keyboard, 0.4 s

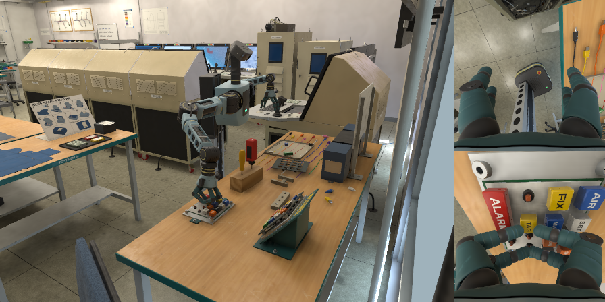R -101 677 1171, -10 98 -17, 85 0 -53, 11, tips 19 -14 107, 19 13 107, -19 5 108, -19 -5 108. L 315 507 2302, 0 100 0, 71 0 -71, 112, tips 19 66 131, 19 -66 131, -19 -66 131, -19 66 131. Base. Camera 703, 0 35 94, 100 1 0

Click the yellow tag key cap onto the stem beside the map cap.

R> r8 s1 x11 thumb 0 4 -3 index 0 -4 -5 middle 0 -4 -5 ring 0 3 -5 L> r1 s2
